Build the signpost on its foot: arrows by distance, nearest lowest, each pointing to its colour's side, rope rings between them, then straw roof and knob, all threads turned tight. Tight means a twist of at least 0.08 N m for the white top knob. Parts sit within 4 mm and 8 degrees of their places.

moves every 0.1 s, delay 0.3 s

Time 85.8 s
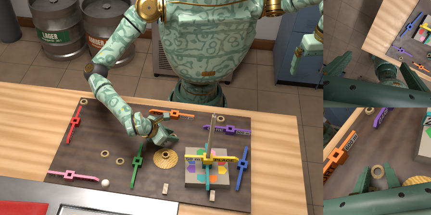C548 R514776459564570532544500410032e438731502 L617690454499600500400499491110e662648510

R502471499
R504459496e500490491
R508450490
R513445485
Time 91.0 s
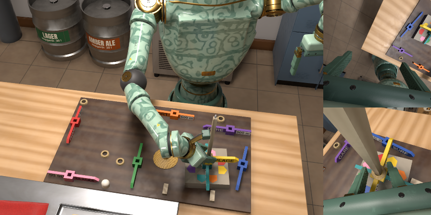C548 R543755423564570532545501411044e477715471 L617690454499600500400499491110e662648510

hold
R494496498
R488493495
R478489490
R470487488499498501490
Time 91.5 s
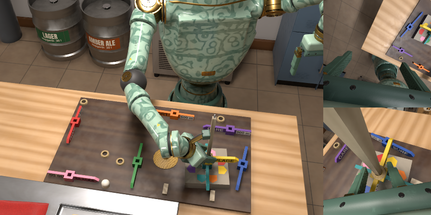C548 R543754422564570532545501411044e477715471 L617690454499600500400499491110e662648510

R466490494499492502500
R465495503498485503500
R462500512497477504500
R457505518496471505500
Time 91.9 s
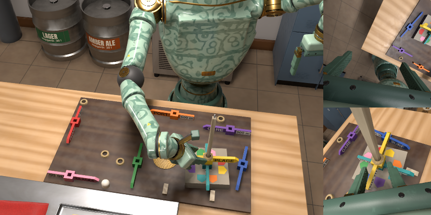C548 R533750418562571533547500412034e475710469 L617690454499600500400499492110e662648510

R451507521494466506500
R447508521493463506500
R445509517493461505500
R445509511492460503500
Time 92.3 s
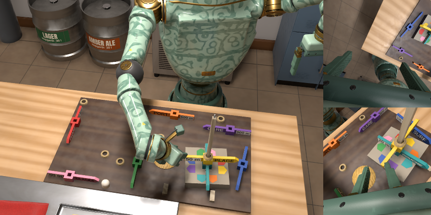C548 R513752425539578550580499439034e473701468 L617690454499600500400499491110e662648510

R445509502492460502500
R445509495491460501500
R447508489491460500500
R449508486491461498500
